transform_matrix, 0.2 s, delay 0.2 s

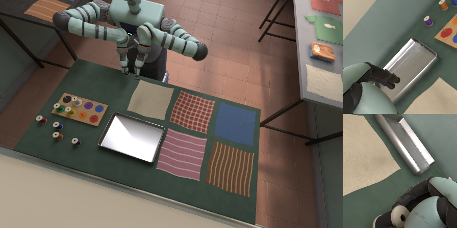R 407 27 877, -1 0 -100, 97 24 -1, 24, tips 13 21 104, 17 57 105, 3 58 105. L 486 162 1013, 0 0 -100, -100 0 0, 81, tips 13 10 103, 18 -89 104, 3 -89 105. Base. Camera 1029 430 1754, -42 -4 -91, -26 96 8
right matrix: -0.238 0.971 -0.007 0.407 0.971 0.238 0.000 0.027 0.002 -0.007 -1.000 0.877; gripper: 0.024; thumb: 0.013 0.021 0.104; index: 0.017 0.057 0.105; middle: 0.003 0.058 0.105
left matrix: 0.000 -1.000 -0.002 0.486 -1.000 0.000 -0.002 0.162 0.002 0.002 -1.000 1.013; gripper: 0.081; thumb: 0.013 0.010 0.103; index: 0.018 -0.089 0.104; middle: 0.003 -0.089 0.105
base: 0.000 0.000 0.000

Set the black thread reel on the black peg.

right matrix: -0.191 0.982 -0.003 0.459 0.982 0.191 0.001 -0.029 0.002 -0.003 -1.000 0.899; gripper: 0.009; thumb: 0.014 0.036 0.100; index: 0.017 0.047 0.103; middle: 0.004 0.052 0.103
left matrix: 0.001 -1.000 -0.002 0.486 -1.000 -0.001 -0.001 0.162 0.001 0.002 -1.000 1.013
